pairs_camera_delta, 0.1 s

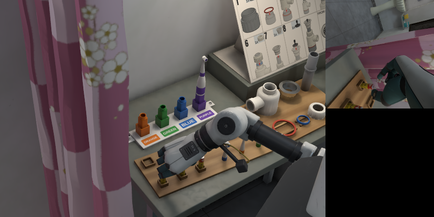R 15 161 1407, -38 35 86, -76 41 -51, 15, tips 15 25 124, 15 68 126, 6 44 74, -10 40 66, -21 39 60. Base. Camera 1930, 4 -75 -66

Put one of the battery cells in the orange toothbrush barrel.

position x=-7 y=+5 z=+14 rotation rx=+0.0 ry=-0.1 rz=+0.0 grip=-1 thumb thumb_x=+0 thumb_y=+0 thumb_z=+0 index index_x=+0 index_y=+0 index_z=-1 middle middle_x=+0 middle_y=+0 middle_z=+0 ring ring_x=+0 ring_y=+0 ring_z=+0 little little_x=+0 little_y=-1 little_z=+0 | base forward=+0 left=+0 turn_left=+0.0
